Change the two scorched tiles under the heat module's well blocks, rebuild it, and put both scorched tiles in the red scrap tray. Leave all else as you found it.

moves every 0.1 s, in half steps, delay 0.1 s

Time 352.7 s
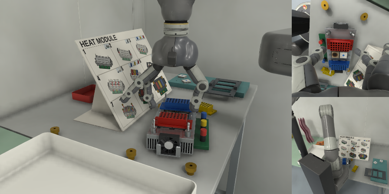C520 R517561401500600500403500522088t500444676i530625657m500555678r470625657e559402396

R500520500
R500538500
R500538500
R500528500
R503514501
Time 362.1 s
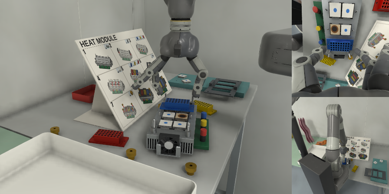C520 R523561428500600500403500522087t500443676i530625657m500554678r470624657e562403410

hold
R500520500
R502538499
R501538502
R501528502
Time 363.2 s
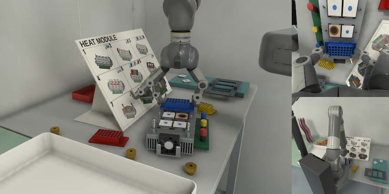C520 R523569428500600500403500522085t500444676i530625657m500553678r470624657e555407413

Rm500488500
Rt500501500m500499500
Rt500504499i500499501m500493499r500498502
Rt500509498i500495504m500484497r500494505
Rt500515497i500491508m500476495r500493506
Rt500514498m500478496r500492506
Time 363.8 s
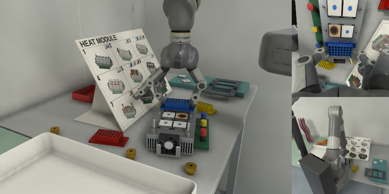C520 R523569428500600500403500522069t500452676i530620661m500544678r470620661e555407413

R500492500t500516498i500492506m500476496r500492506
R500480500i500492506m500476495r500492506
R501468502i500492506r500492505
R501460502i500492505r500492505
R500466500i500495503r500492505
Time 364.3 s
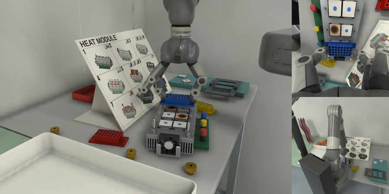C520 R523563428500600500403500522068t500453676i530609670m500544678r470608669e560404411

Ri500498501r500492505
Ri500497502r500492504
R500500500i500496502r500492504
hold
hold
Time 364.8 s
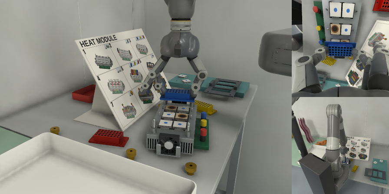C520 R523561428500600500403500522068t500453676i530602673m500544678r470597675e562403410

R502484513500512500500i500497501r500497501e510494488
R505472529500530500500
R509478554500556500500i500496502
R514492576500580500500i500496502
R514500589500592500500
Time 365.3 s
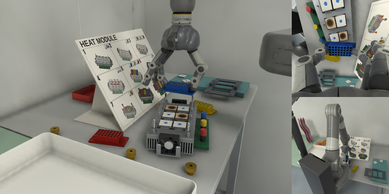C520 R525557439500600500419500559068t500453676i530598675m500544678r470594676e564402410

R516500590500596500500
R518498589500596500500
R516502590502594499500
R516514590502594499500
R515526587502590499500
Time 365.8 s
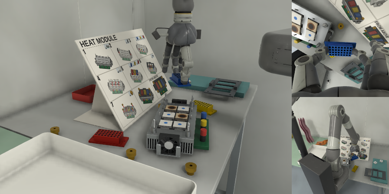C520 R530559464500600499499501600068t500453676i530596676m500544678r470594676e557407417

R513548574502576499500
R510568555501560502500
R506580535503538501500
R504580516503516501500
R502564504
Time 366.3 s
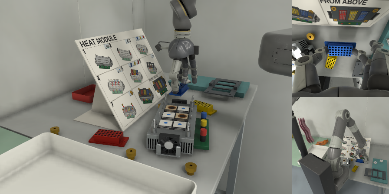C520 R532577478501600499547500588068t500453676i530596676m500544678r470594676e545422431

R500542500
R500520496
R500506496501500502500
hold
hold
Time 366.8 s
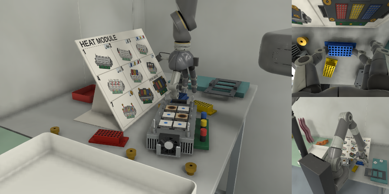C520 R532583478500600500547500588068t500453676i530596676m500544678r470594676e544426435

R500500500t500512498i500499500m500482497
Rt500504500m500494500
Rt500499500i500501500m500501500
Rt500498500i500501500m500502500
Rt500497500m500503500
Rt500496500m500504500
Rt500492500i500514492m500509500r500514493
